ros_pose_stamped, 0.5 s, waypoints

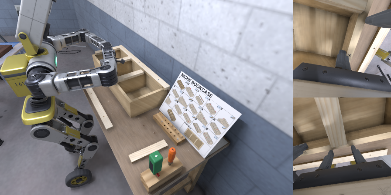R 399 -8 157, 0 0 -100, 17 -99 1, 56. L 411 122 132, -1 0 -100, -99 -16 1, 0. Base. Camera 267 -936 810, 29 69 -66, 93 -38 1
right_pose: {position: {x: 0.3986, y: -0.0084, z: 0.1575}, orientation: {x: 0.996, y: 0.085, z: 0.001, w: 0.003}}
right_gripper: {position: 0.0555}
left_pose: {position: {x: 0.4105, y: 0.1222, z: 0.1317}, orientation: {x: 0.762, y: -0.647, z: -0.002, w: 0.003}}
left_gripper: {position: 0.0000}
base: {forward: 0.0000, left: 0.0000, turn_left: 0.000}

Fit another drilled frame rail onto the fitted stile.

right_pose: {position: {x: 0.3986, y: -0.0084, z: 0.1555}, orientation: {x: 0.997, y: 0.079, z: -0.001, w: 0.000}}
right_gripper: {position: 0.0000}
left_pose: {position: {x: 0.4103, y: 0.1216, z: 0.1318}, orientation: {x: 0.765, y: -0.644, z: 0.001, w: -0.001}}
base: {forward: -0.0003, left: 0.0000, turn_left: 0.000}
